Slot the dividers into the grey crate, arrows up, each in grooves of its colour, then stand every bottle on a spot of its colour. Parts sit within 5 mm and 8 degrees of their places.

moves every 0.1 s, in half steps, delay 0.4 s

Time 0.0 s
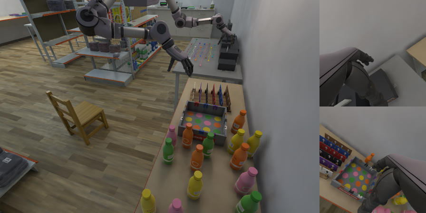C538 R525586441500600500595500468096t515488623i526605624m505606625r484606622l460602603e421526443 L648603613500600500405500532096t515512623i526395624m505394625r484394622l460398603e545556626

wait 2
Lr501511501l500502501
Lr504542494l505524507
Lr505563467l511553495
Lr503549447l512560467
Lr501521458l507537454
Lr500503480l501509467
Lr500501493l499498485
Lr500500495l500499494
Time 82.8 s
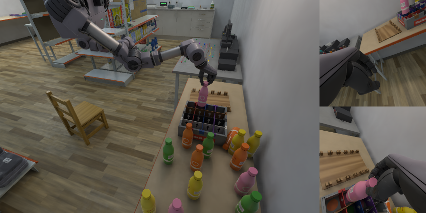C538 R565609449500600500593500536021t515530624i522565625m505567625r488543556l472539551e464572444 L463628554505599489400505503020t515471624i522436625m505435625r489459566l473462560e356577558

R500578500
R502560500
R502542500
R500520500
R500506500
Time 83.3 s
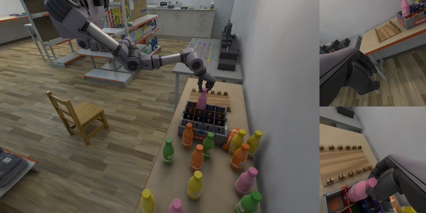C538 R565623449499600499593502536021t515530624i522565625m505567625r488543556l472539551e464572443 L463628554505599489400505503020t515471624i522436625m505435625r489459566l473462560e356577558

hold
hold
hold
R500498500t503526491i499487496m500486495l500501499
Rt501511497i500494498m500494498l500501500
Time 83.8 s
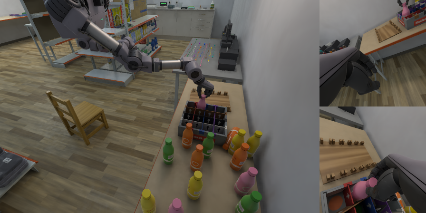C538 R565633449499600499593501536021t515530624i522565625m505567625r488543556l472539551e465572443 L463628554505599489400505503020t515471624i522436625m505435625r489459566l473462560e356577558

R500496500t500499500i500501500m500501500l500499500
Rl500499501
Ri500501500
Rt500500499m500501500
Rt500499500i500502500m500502500
Rt500494500i501506500m500506500r500499502l500500501
R500500502t500492500i501507500m500506500r500498506l500499504
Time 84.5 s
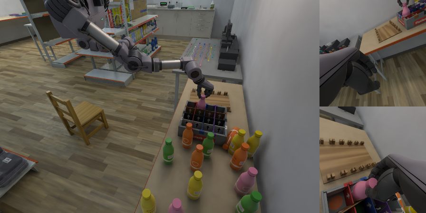C538 R565632449499600499593501536025t515527624i522566625m505568625r488543556l472539551e465572443 L463628554505599489400505503020t515471624i522436625m505435625r489459566l473462560e356577558

Rt500494500m500504500r500497506l500499505
Ri500502500m500500499r500498507l500499505
Rm500499500l500499504
Rr500500503
Rt500501500
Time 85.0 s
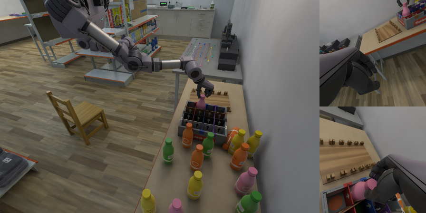C538 R565632449499600499593501536038t515521624i523573625m505574625r488542560l473539554e465572443 L463628554505599489400505503020t515471624i522436625m505435625r489459566l473462560e356577558

R500488496r500500501
R503468486
R510458463500502500500
R518462433500504500500
R522474405500506500500
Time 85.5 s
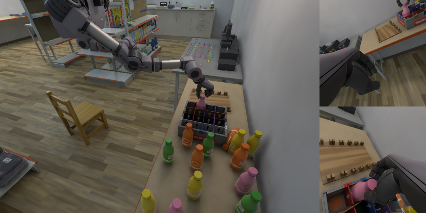C538 R565632449499600499593501536039t515520624i523574625m505574625r489540565l473537559e465572443 L463628554505599489400505503020t515471624i522436625m505435625r489459566l473462560e356577558

R523486388500508500500
R517496383500508500500
R509500381500508500500
R499500380500508498500
R491500382500508498500
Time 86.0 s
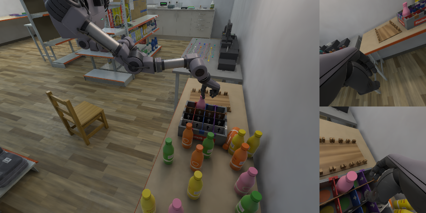C538 R569624433499600499594501533039t515520624i523574625m505574625r489540566l473537559e467570435 L463628554505599489400505503020t515471624i522436625m505435625r489459566l473462560e356577558

R479504381500508500500
R469504384500508500500
R462504392500506500500
R456508394500506500500
R459508408500506500500
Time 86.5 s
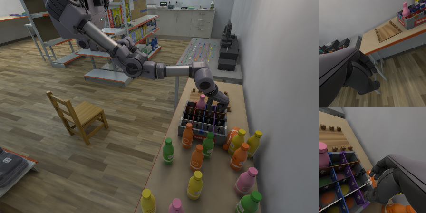C538 R569624401500600500597500526039t515520624i523574625m505574625r489540566l473537559e470567417 L463628554505599489400505503020t515471624i522436625m505435625r489459566l473462560e356577558

R468512432
R482510463500502500500
hold
R498502496
hold
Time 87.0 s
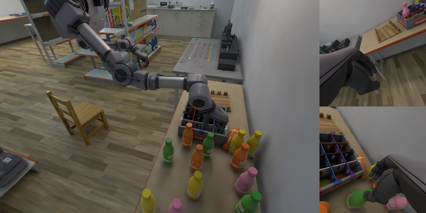C538 R559625374500600500598500520039t515520624i523574625m505574625r489540566l473537559e463568400 L463628553505599489400505503020t515471624i522436625m505435625r489459566l473462560e356577558

hold
R500512500
R500524500t500501500i500498500m500498500
R500534500t500505500i500495500m500495500
R500536500m500495500
R500524500500500498500t500504500i500495500m500495500
